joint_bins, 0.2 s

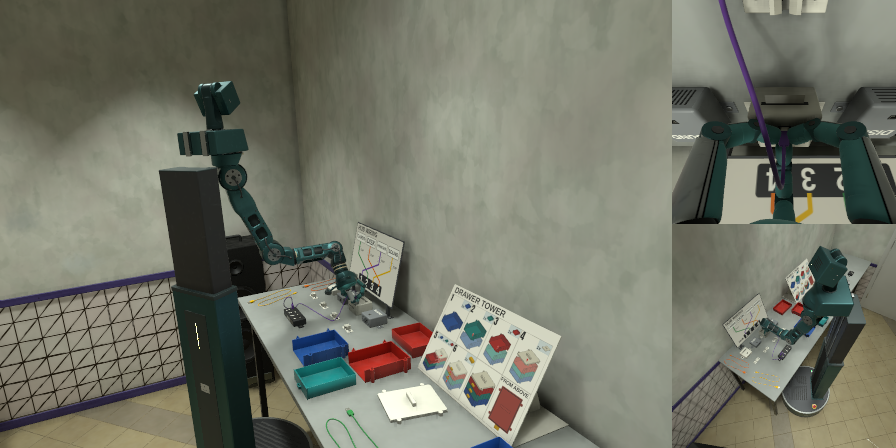R joints 36 15 75 -34 -85 -53, 417 -314 51, 38 -24 -89, 85 48 23, 4, tips 0 -12 136, 11 6 135, -5 3 132. Torso joints 792. Base. Camera -1131 -1317 825, 80 56 -23, 56 -82 -6

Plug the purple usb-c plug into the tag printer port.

128 128 126 128 130 129 0 128 129 127 127 125 126 128 128 128 128 128 128 128
